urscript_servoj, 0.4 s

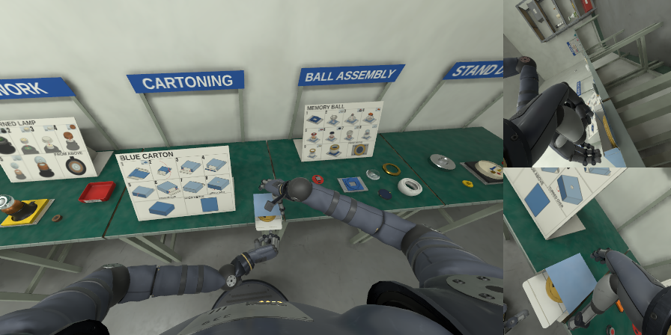R joints 28 42 -56 113 27 -63 33, 463 -126 84, -3 -3 -100, 89 46 -4, 96, tips 15 -25 116, 21 118 117, 4 119 117, -12 119 114, -28 113 96. L joints 26 23 -100 90 -92 -36 44, 350 -107 30, 92 -35 -20, 34 94 -7, 0, tips 21 -44 80, 18 -47 124, 6 -43 75, -10 -40 66, -22 -39 60. Torso joints 805. Base. Head -6 50. Camera 127 -8 712, 64 -7 -77, -10 -99 0
servoj([0.4871, 0.7276, -0.9859, 1.9772, 0.4686, -1.1062, 0.5826]) # right
rq_move(0) # right
set_thumb([0.015, -0.025, 0.116]) # right
set_index([0.021, 0.118, 0.117]) # right
set_middle([0.004, 0.119, 0.117]) # right
set_ring([-0.012, 0.119, 0.114]) # right
set_little([-0.028, 0.113, 0.096]) # right
servoj([0.4481, 0.3927, -1.7535, 1.5712, -1.5982, -0.6206, 0.7684]) # left
rq_move(255) # left
set_thumb([0.021, -0.044, 0.080]) # left
set_index([0.018, -0.047, 0.124]) # left
set_middle([0.006, -0.043, 0.075]) # left
set_ring([-0.010, -0.040, 0.066]) # left
set_little([-0.022, -0.039, 0.060]) # left
set_torso([0.805])
set_base([0.000, 0.000, 0.0000])
set_head([-0.1035, 0.8732])

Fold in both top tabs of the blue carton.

servoj([0.6024, 0.7877, -1.0825, 1.8604, 0.8358, -0.9143, 0.0946]) # right
set_thumb([0.015, -0.024, 0.115]) # right
set_index([0.021, 0.117, 0.117]) # right
set_ring([-0.012, 0.120, 0.114]) # right
set_little([-0.029, 0.116, 0.093]) # right
servoj([0.4520, 0.3918, -1.7523, 1.5671, -1.5991, -0.6164, 0.7757]) # left
set_thumb([0.021, -0.045, 0.080]) # left
set_index([0.017, -0.048, 0.125]) # left
set_ring([-0.010, -0.040, 0.067]) # left
set_base([0.000, 0.000, 0.0002])
